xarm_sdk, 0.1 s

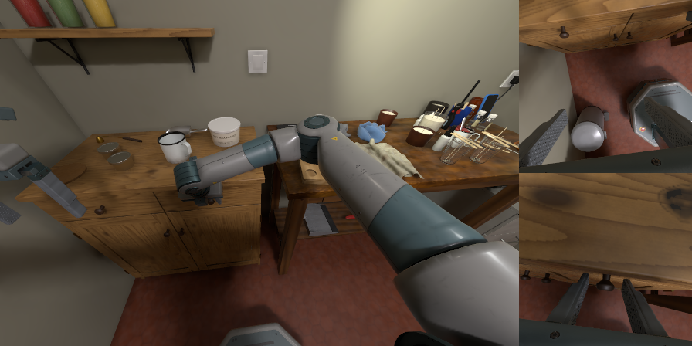R 595 128 52, 43 -1 -90, 0 -100 0, 55. L 423 439 266, 0 0 -100, 0 -100 0, 128. Base. Head -7 41. Camera 138 -7 591, 74 -9 -66, -12 -99 0
right.set_servo_cartesian([595.0, 128.3, 51.9, 179.7, -25.5, 0.0])
right.set_gripper_position(365)
left.set_servo_cartesian([423.4, 439.1, 265.9, 179.9, 0.1, 0.0])
left.set_gripper_position(850)
base.move(0.0, 0.0, 0.0)
head.move(-7.0, 41.4)

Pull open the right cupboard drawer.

right.set_servo_cartesian([598.2, 128.7, 47.0, 180.2, -26.0, -0.2])
left.set_servo_cartesian([423.2, 439.1, 265.9, 179.9, 0.1, 0.0])
base.move(0.1, 0.0, 0.0)
